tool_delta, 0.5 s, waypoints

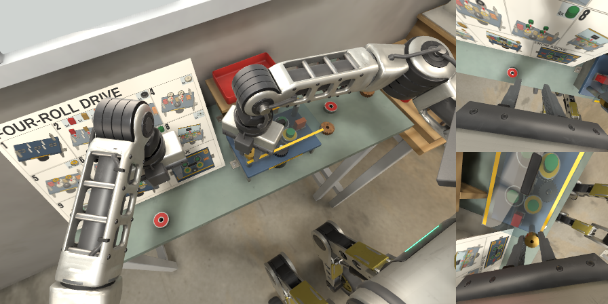R 30 495 255, 0 100 0, 87 0 -49, 26. L -150 469 186, 0 100 1, 91 0 41, 43. Camera 624, -4 89 46, 100 4 0

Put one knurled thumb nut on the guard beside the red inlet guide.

R500500502500500500511 L500500500
